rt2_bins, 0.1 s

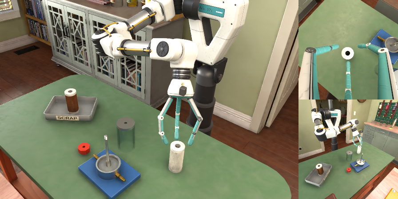R 461 180 135, 36 31 -88, 23 -94 -24, 75, tips 0 -43 199, 38 22 200, -38 22 199. Camera 1010 551 744, -61 -56 -56, -69 73 2

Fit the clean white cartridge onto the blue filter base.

0 128 129 120 128 128 128 158 128 129 128 127 127 128 129 127 128
